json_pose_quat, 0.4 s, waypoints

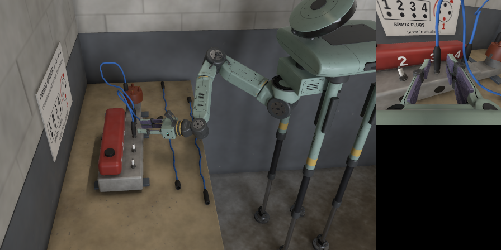R 843 -48 143, 87 -47 -16, -47 -88 4, 37. Base. Camera 1010 1198 1091, -22 -77 -60, -96 27 2
{"arm": {"position": [0.843, -0.048, 0.143], "rotation": [0.169, 0.741, -0.172, 0.627], "gripper": 0.037}, "base": [0.000, 0.000, 0.000]}

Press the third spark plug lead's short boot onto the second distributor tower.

{"arm": {"position": [0.812, -0.081, 0.135], "rotation": [0.127, 0.848, -0.036, 0.514]}}
